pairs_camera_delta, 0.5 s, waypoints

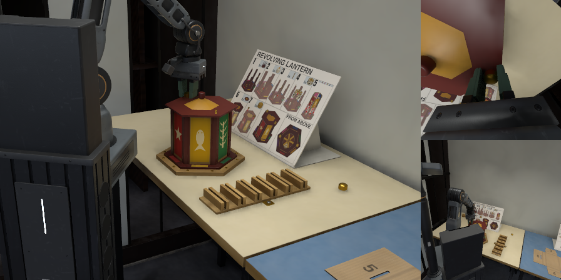R -68 -146 1595, -2 93 38, -92 -17 35, 24. Base. Camera 1449, 2 -93 -37

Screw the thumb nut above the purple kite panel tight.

position x=+1 y=+0 z=+0 rotation rx=+0.0 ry=+0.7 rz=+0.3 grip=+22 | base forward=+0 left=+0 turn_left=+0.0
